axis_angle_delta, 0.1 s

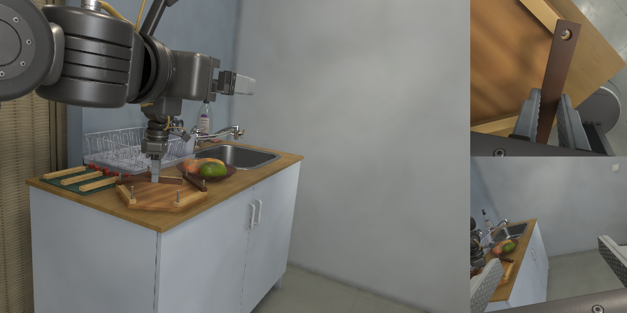R 590 -253 1286, 52 85 -9, 85 -52 -1, 110. L 482 355 955, 0 1 -100, -9 -100 -1, 20. Base. Camera 568 -764 1311, 13 96 -24, 99 -11 9

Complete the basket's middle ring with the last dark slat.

right position: -0.1 0.1 0.1; rotation: -0.51 -0.73 0.45 0.1
left position: 0.1 -0.1 -1.0; rotation: -0.33 -0.76 -0.55 0.4; gripper: 0.0
base: 0.0 0.0 0.0
